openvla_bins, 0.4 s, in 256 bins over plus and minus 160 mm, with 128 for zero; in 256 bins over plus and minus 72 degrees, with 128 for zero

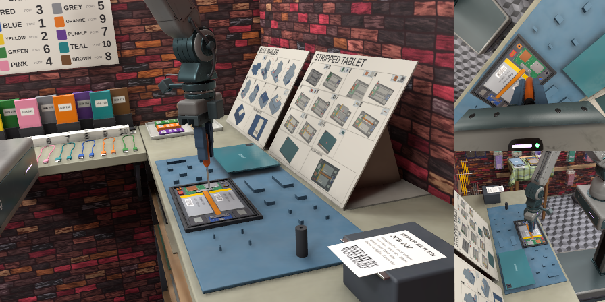R -45 4 954, 8 96 28, 44 -29 85, 15. Base. Camera 359, -8 -96 -28

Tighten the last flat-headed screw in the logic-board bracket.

130 128 129 135 214 153 0 128 128 128
